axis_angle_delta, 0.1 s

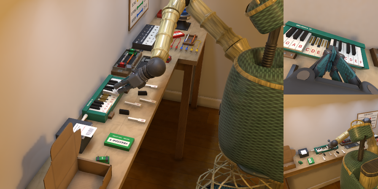R 685 -3 75, 77 -3 -64, -4 -100 0, 0. Camera 240 1367 973, 20 -82 -54, -97 -25 3

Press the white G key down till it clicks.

position: 0.1 0.1 -0.5; rotation: -0.98 0.12 0.15 0.2
